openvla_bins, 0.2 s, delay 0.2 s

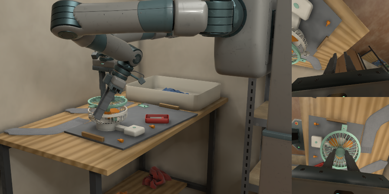R -168 1 1678, 0 97 25, -81 -15 57, 38. L -183 68 1448, -49 87 10, 22 24 -95, 29. Base. Camera 569, 0 -97 -25

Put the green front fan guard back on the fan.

128 134 129 128 128 128 57 128 128 128 128 128 128 59 128 128 128
